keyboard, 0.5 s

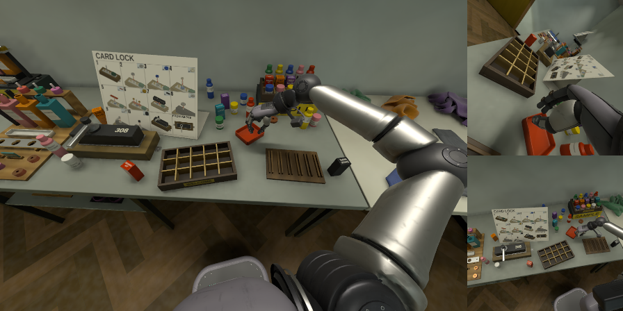R 78 385 417, -10 99 2, -96 -10 25, 13, tips 13 27 105, 19 53 106, 5 52 105, -8 33 55. Base. Head -13 52. Camera 493, 0 78 62, 100 0 0

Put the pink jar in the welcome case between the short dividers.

> d55 r7 w29 k1 e21 l1 x1
